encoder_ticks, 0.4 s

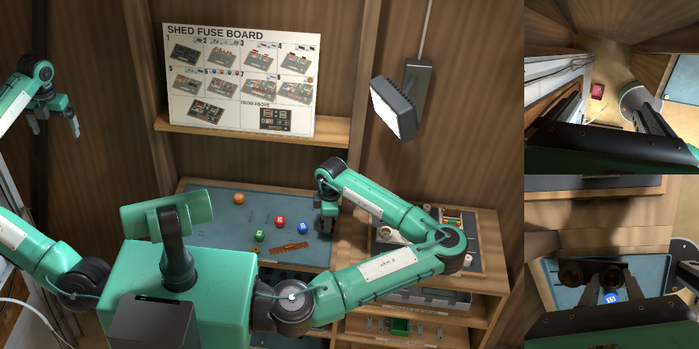R joints 102 64 -98 118 -84 90 -43, 499 -311 67, 0 0 -100, -99 -12 0, 40. L joints 150 63 -123 89 115 -112 24, 500 477 341, 0 0 -100, 0 -100 0, 110. Torso joints 497. Base. Camera -673 -312 1387, 71 12 -69, 15 -99 -2
3213,2771,929,3391,1092,3067,1558,40,3756,2762,650,3065,3358,771,2321,110,497,0,0,2048

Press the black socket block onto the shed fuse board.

3257,2850,942,3368,1120,3124,1640,30,3755,2762,650,3065,3358,770,2320,110,497,0,0,2048
